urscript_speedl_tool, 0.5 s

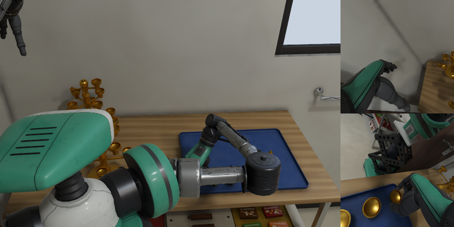R 114 920 870, 0 100 0, -69 0 -73, 22, tips 15 22 124, 15 73 125, 6 44 64, -10 41 57, -22 41 52. L -440 380 861, -9 99 8, 75 12 -65, 96, tips 15 12 123, 21 -106 124, 4 -106 125, -13 -107 122, -28 -104 102. Base. Camera 967, 1 58 81, 100 -1 0

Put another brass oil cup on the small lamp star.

speedl(in_tool([-0.162, 0.040, -0.135, 0.00, 0.01, 0.52]), a=5) # right
rq_move(237) # right
set_thumb([0.000, 0.000, 0.000]) # right
set_index([0.000, 0.000, 0.000]) # right
set_middle([0.000, 0.000, 0.000]) # right
set_ring([-0.002, 0.003, -0.001]) # right
set_little([0.000, 0.000, 0.000]) # right
speedl(in_tool([0.000, 0.000, 0.000, 0.00, 0.00, 0.00]), a=5) # left
rq_move(0) # left
set_thumb([0.000, 0.000, 0.000]) # left
set_index([0.000, 0.000, 0.000]) # left
set_middle([0.000, 0.000, 0.000]) # left
set_ring([0.000, 0.000, 0.000]) # left
set_little([0.000, 0.000, 0.000]) # left
set_base([0.000, 0.000, 0.000])
